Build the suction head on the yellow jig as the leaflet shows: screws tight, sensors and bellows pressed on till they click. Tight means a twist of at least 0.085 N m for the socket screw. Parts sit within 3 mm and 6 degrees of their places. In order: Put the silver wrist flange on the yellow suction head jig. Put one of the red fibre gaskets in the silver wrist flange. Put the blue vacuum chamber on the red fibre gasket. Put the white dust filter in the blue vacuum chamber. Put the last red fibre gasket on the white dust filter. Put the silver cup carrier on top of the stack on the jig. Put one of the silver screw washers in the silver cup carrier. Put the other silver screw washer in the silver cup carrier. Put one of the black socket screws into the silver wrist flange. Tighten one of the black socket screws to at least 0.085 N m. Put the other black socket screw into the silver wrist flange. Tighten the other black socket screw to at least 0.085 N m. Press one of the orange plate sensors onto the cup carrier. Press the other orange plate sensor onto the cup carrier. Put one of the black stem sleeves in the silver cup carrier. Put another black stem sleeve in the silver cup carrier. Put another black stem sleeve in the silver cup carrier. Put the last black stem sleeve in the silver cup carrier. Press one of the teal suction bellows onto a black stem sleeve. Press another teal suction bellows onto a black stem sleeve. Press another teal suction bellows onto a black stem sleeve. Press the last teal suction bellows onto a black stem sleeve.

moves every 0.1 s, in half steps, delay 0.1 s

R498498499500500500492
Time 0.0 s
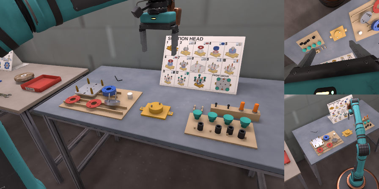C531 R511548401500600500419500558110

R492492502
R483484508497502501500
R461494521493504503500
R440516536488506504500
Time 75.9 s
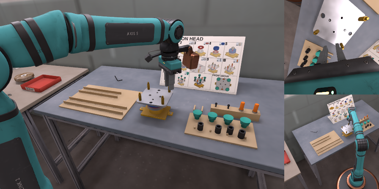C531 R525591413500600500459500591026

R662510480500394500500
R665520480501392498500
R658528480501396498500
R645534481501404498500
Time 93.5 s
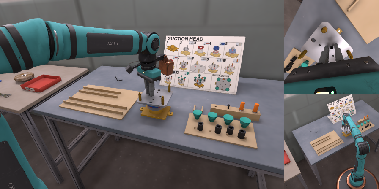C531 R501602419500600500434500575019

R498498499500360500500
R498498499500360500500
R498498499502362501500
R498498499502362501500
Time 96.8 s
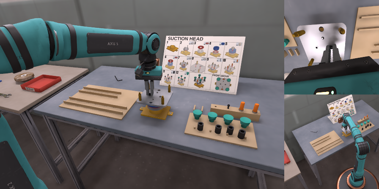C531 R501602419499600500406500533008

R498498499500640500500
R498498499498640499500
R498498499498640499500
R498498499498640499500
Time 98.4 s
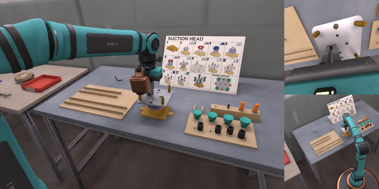C531 R501602419500600500590500455008

hold
hold
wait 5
R498494499500454500511
R498494499500408500500
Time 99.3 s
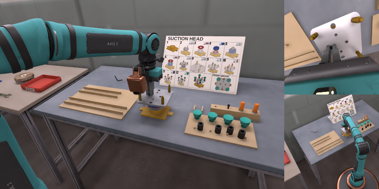C531 R501602419500600500587500450008

R498496499500372500500
R498498499500362500500
R498500499500360500500
R498498499500360500500
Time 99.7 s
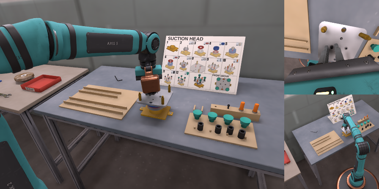C531 R501601419500600500600500510019

R498498499500360500500
R498498499500360500500
R498498499501360498500
R498498499501360498500
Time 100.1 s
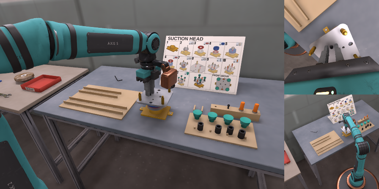C531 R501601419500600500559501580019

R499498497502360501500
R499498497500360500500
R501498498500362500500
R498498499501362498500
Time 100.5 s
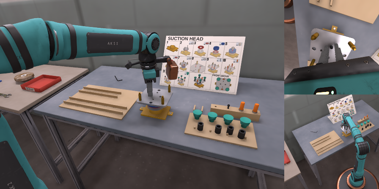C531 R501601419500600500480500598019

R498496499502360501500
R498498499502360501500
R498498499500360500500
R498498499500360500500
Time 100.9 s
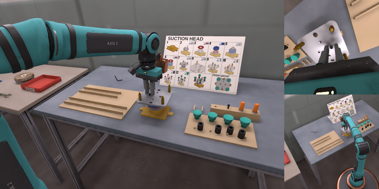C531 R501601419500600500414500552019

R498496499500360500500
R499496497500360500500
R499498497500360500500
R499498497500360500500
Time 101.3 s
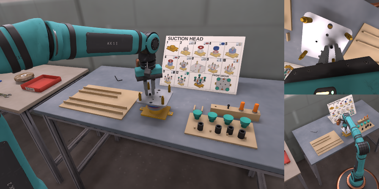C531 R501601419500600500404500471019

R500498500499360502500
R500498500499360502500
R500498500499360502500
R498498499500362500500
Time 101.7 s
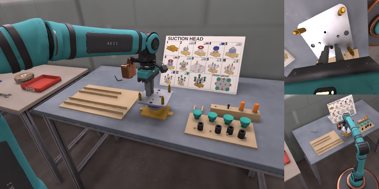C531 R501601419500600500457500410019

R498498499500362500500
R498498499500368500500
R498498499500406500500
R498498499500450500500
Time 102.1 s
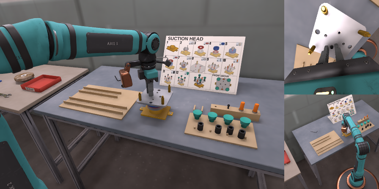C531 R501601419500600500537500407019

hold
hold
hold
hold
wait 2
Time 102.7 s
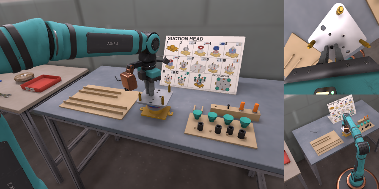C531 R501601419500600500556500417019

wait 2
R498500499500546500481
R498500499500592500500
R498498499500630500500
R498498499500638500500
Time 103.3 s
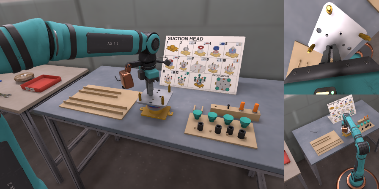C531 R501602419500600500528500404009

R498498499500640500500
R498498499500640500500
R498498499500640500500
R498498499501640498500
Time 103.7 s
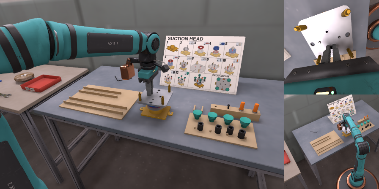C531 R501602419500600499447499415009

R498498499501640498500
R498498499501640498500
R498498499501640498500
R498498499501640498500
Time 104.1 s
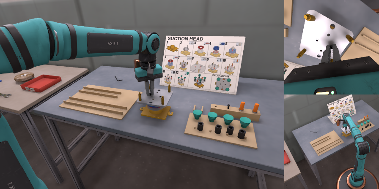C531 R501602419500600499402500482009

R498498499501640498500
R498498499501640498500
R500498500500640500500
R500498500500640500500
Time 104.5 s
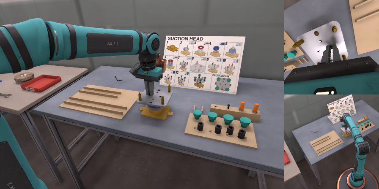C531 R501602419500600500420500561009

R500498500500640500500
R498498499499640497500
R498498499498640499500
R498498499498640499500
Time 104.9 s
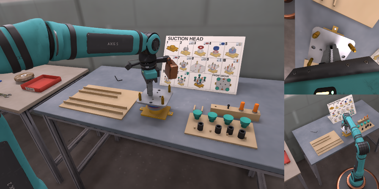C531 R501602419500600500491500600009

R498496499500640500500
R498496499500638500500
R498496499500638500500
R498496499499640502500
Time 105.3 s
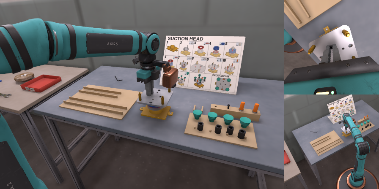C531 R501602419500600500568500574009

R498496499499640502500
R498496499499640502500
R499496497500640500500
R498496499500632500500
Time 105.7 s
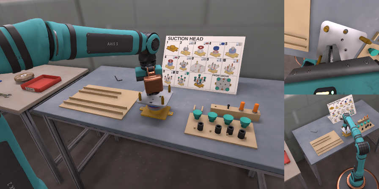C531 R501602419500600500600500499009

R498496499500594500500
hold
hold
hold
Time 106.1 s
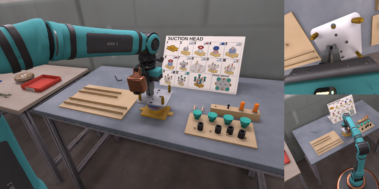C531 R501602419500600500587500450009

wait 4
R498494499
hold
hold
R498494499500454500510
R498494499500408500500
R498496499500372500500
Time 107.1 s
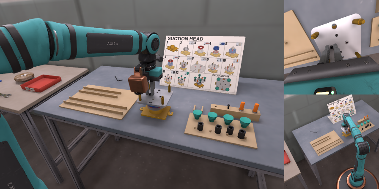C531 R501601419500600500592500461019

R498498499500362500500
R498500499500360500500
R498498499500360500500
R498498499500360500500
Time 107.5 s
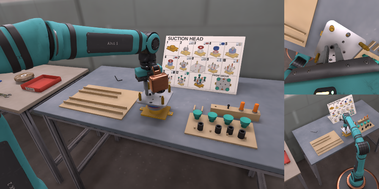C531 R501601419500600500592500540019

R499498497500360500500
R499498497500360500500
R499498497500360500500
R498498499501362498500
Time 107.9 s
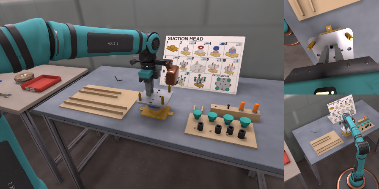C531 R501601419500600499532501595019

R498498499503360499500
R498498499502360501500
R498498499500360500500
R498498499500360500500
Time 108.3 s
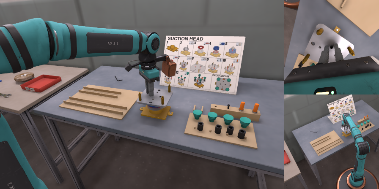C531 R501601419500600500451500587019

R498498499500360500500
R499496497502360501500
R498498499502362501500
R498498499502362501500
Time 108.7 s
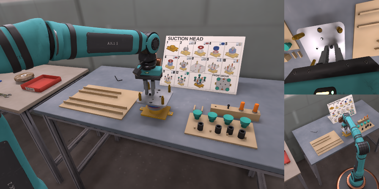C531 R501601419500600500405500532019

R498498499500360500500
R499498497500360500500
R499496497500360500500
R498498499500360500500
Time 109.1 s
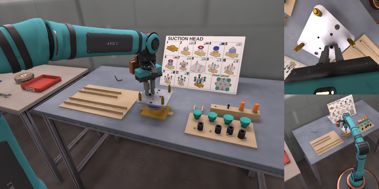C531 R501601419500600500412500452019

R498498499500360500500
R498498499500360500500
R498498499500360500500
R500496500500360500500
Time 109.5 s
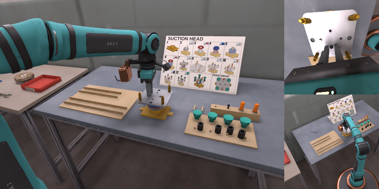C531 R501601419500600500487500401019

R500498500500368500500
R500498500500408500500
R498498499498452499500
hold
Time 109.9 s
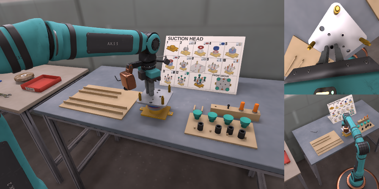C531 R501601419500600501550501414019

hold
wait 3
R499500497
hold
hold
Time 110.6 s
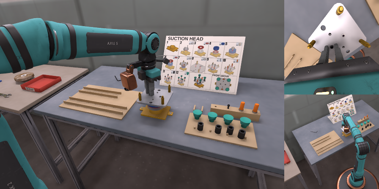C531 R501601419500600500556500417019

hold
R498498499500546500481
R498498499500592500500
R498498499500628500500
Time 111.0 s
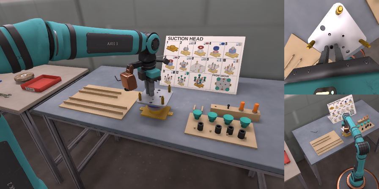C531 R501602419500600500552500414018

R498498499502638501500
R498498499502640501500
R498498499500640500500
R498498499500640500500
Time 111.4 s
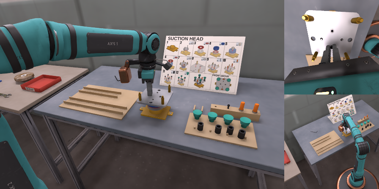C531 R501602419500600500476500403009

R498498499500640500500
R498498499501640498500
R498498499501640498500
R498498499501640498500
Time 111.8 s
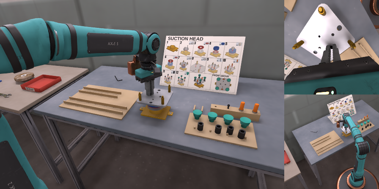C531 R501602419499600500412499452009

R498496499501640498500
R498496499500640500500
R498496499500640500500
R498496499500640500500
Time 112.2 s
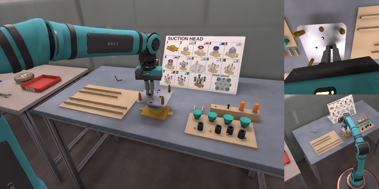C531 R501602419500600500403500523009

R498496499498640499500
R498496499498640499500
R498496499498640499500
R498496499498638499500
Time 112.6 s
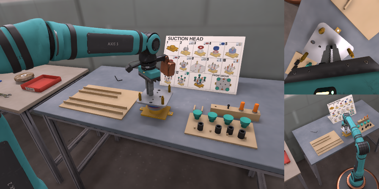C531 R501602419499600500461500592009

R498496499498638499500
R498496499500640500500
R498496499500640500500
R498496499500640500500
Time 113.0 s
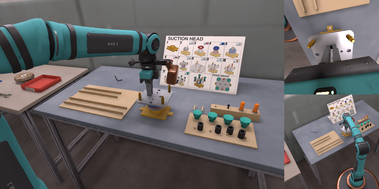C531 R501602419500600500542500591009

R498496499500640500500
R498496499500640500500
R498496499500640500500
R498496499499640502500
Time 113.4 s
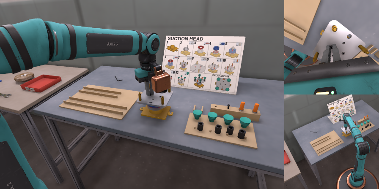C531 R501602419500600500595500530009

R498496499499632502500
R498496499499594502500
hold
hold
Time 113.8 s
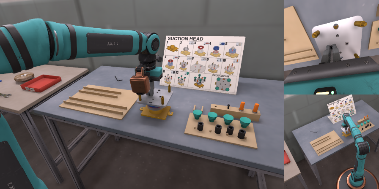C531 R501602419500600500590500455009

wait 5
R498494499
hold
hold
R498494499501454498510
R498494499500408500500
